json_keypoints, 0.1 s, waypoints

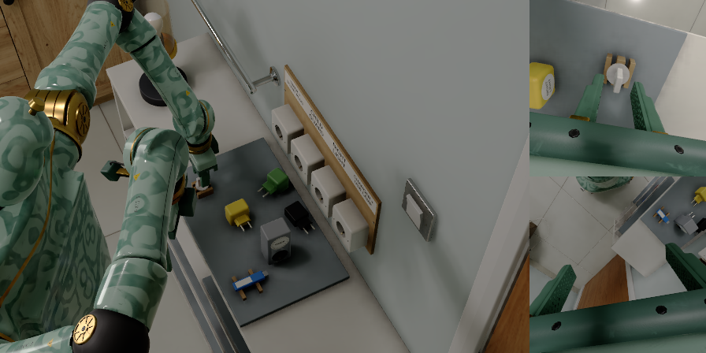R 281 48 1315, 0 0 -100, 0 100 0, 110. L 216 481 855, 0 0 -100, -56 83 0, 34. Base. Camera 548 -656 2507, -9 57 -82, 99 13 -2
{"right": {"points": [281.3, 47.8, 1434.9, 281.2, -17.3, 1314.9, 281.2, 112.7, 1314.9]}, "left": {"points": [216.1, 481.8, 974.8, 200.8, 503.7, 854.7, 230.8, 458.9, 854.8]}, "base": [0.0, 0.0, 0.000]}

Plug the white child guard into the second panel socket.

{"right": {"points": [281.2, 47.5, 1435.3, 281.1, -17.4, 1315.3, 281.2, 112.6, 1315.3]}, "left": {"points": [214.6, 481.6, 964.6, 199.9, 504.4, 844.6, 229.6, 459.4, 844.5]}, "base": [-0.4, 0.2, 0.000]}
